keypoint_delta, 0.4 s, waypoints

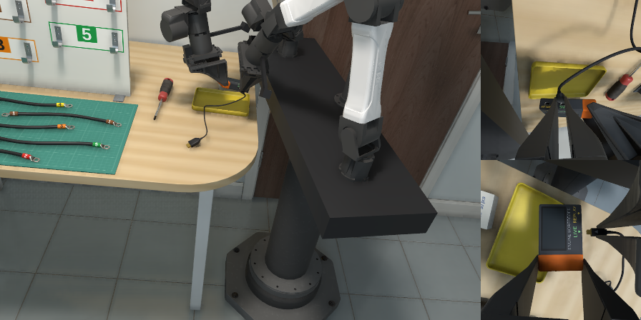R 22 590 1092, 25 96 -11, 27 -18 -95, 56. L 80 592 1052, -29 85 44, -94 -16 -31, 10. Camera 701, 8 63 78, 99 -12 0

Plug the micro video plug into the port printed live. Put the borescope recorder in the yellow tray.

R500500500503498491497502510 L501499503508502503490499497
